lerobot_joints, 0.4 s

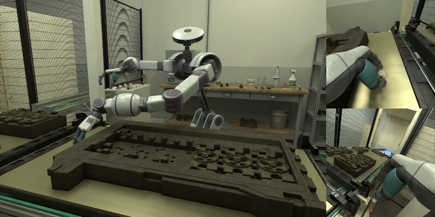R joints 110 62 -86 131 32 -91 101, 697 -258 1172, 43 0 -90, 78 -50 37, 65, tips 22 15 153, 29 101 154, 5 101 155. L joints 87 29 -74 69 -152 73 -66, 976 222 906, 36 -21 -91, -49 -87 1, 42, tips 22 -27 153, 30 -89 154, 6 -89 153. Torso joints 498. Camera 1097 1595 1411, -43 -87 -23, -90 44 0
{"right_j1.pos": 110.0, "right_j2.pos": 61.9, "right_j3.pos": -86.3, "right_j4.pos": 130.7, "right_j5.pos": 31.8, "right_j6.pos": -90.6, "right_j7.pos": 101.4, "right_grip.pos": 55, "right_thumb_x.pos": 21.6, "right_thumb_y.pos": 15.2, "right_thumb_z.pos": 153.1, "right_index_x.pos": 29.5, "right_index_y.pos": 100.8, "right_index_z.pos": 154.5, "right_middle_x.pos": 5.5, "right_middle_y.pos": 100.7, "right_middle_z.pos": 154.6, "left_j1.pos": 86.9, "left_j2.pos": 29.3, "left_j3.pos": -73.7, "left_j4.pos": 68.9, "left_j5.pos": -152.2, "left_j6.pos": 73.3, "left_j7.pos": -65.8, "left_grip.pos": 35, "left_thumb_x.pos": 21.5, "left_thumb_y.pos": -26.7, "left_thumb_z.pos": 153.3, "left_index_x.pos": 29.8, "left_index_y.pos": -89.0, "left_index_z.pos": 154.3, "left_middle_x.pos": 6.3, "left_middle_y.pos": -88.9, "left_middle_z.pos": 153.5, "t1.pos": 497.7}

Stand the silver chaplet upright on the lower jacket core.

{"right_j1.pos": 110.0, "right_j2.pos": 61.8, "right_j3.pos": -86.3, "right_j4.pos": 130.6, "right_j5.pos": 31.9, "right_j6.pos": -90.6, "right_j7.pos": 101.4, "right_grip.pos": 55, "right_thumb_x.pos": 22.5, "right_thumb_y.pos": 15.9, "right_thumb_z.pos": 153.0, "right_index_x.pos": 29.5, "right_index_y.pos": 101.2, "right_index_z.pos": 154.5, "right_middle_x.pos": 5.5, "right_middle_y.pos": 101.0, "right_middle_z.pos": 154.6, "left_j1.pos": 87.0, "left_j2.pos": 29.3, "left_j3.pos": -73.8, "left_j4.pos": 68.8, "left_j5.pos": -152.0, "left_j6.pos": 73.2, "left_j7.pos": -65.9, "left_grip.pos": 27, "left_thumb_x.pos": 21.6, "left_thumb_y.pos": -33.4, "left_thumb_z.pos": 153.3, "left_index_x.pos": 29.8, "left_index_y.pos": -82.9, "left_index_z.pos": 154.3, "left_middle_x.pos": 6.0, "left_middle_y.pos": -83.8, "left_middle_z.pos": 154.5, "t1.pos": 497.0}
